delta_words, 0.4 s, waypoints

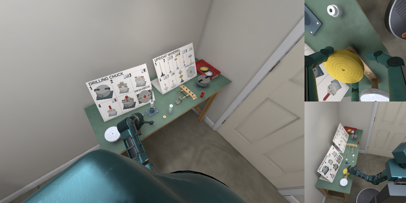R -106 752 378, -11 97 22, -57 12 -81, 90, tips 0 -62 153, 32 18 152, -53 31 153. Base. Head 46 52. Camera 825, 0 79 61, 100 0 0

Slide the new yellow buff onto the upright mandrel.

R up 10 tipaway 0 close 1t500507500i515508501m508495500 B500500500
